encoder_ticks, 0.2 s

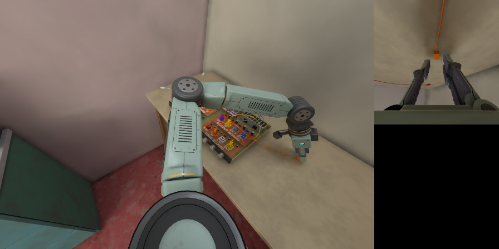R joints -6 98 95 105 75 52 -162, 520 -480 45, -18 -50 -84, 92 -39 3, 30. Torso joints 621. Base. Camera 234 0 548, 67 0 -75, 0 -100 0
1978,3167,3123,3247,2904,2637,203,30,621,0,0,2048

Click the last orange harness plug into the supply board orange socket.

1992,3170,3136,3238,2905,2643,184,30,621,0,0,2048
